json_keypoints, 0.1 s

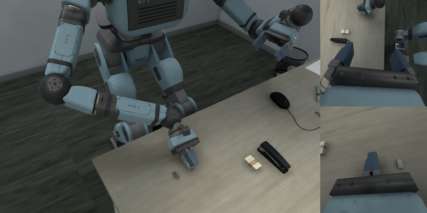R 695 -202 38, 90 -5 -43, -5 -100 0, 0. L 574 200 295, 1 -79 -61, -99 6 -9, 94. Camera 1046 -587 751, -61 42 -67, 54 84 3
{"right": {"points": [587.3, -196.1, 90.1, 695.8, -192.1, 38.0, 694.7, -212.0, 38.1]}, "left": {"points": [572.8, 295.2, 368.5, 517.2, 203.5, 290.1, 630.5, 196.5, 300.8]}}

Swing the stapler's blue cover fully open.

{"right": {"points": [602.0, -198.3, 93.4, 699.5, -193.5, 22.9, 698.4, -213.9, 22.9]}, "left": {"points": [576.7, 294.3, 367.0, 520.7, 202.7, 288.7, 634.0, 195.7, 298.9]}}
